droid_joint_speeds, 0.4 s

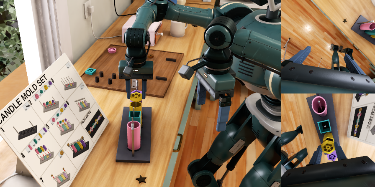R joints 104 13 -97 80 -76 89 -7, 486 -14 145, 0 -1 -100, 96 -29 0, 40. L joints 149 63 -124 105 -61 104 -143, 380 336 284, 0 0 -100, 0 -100 0, 110. Torso joints 369. Base. Camera 733 1017 786, -21 -83 -51, -97 24 0

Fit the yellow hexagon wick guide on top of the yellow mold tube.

[-0.01, 0.00, -0.01, 0.00, -0.01, -0.01, 0.00, 0.73, 0.00, 0.00, 0.00, 0.00, 0.00, 0.00, 0.00, 0.00, 0.000, 0.000, 0.000, 0.000]
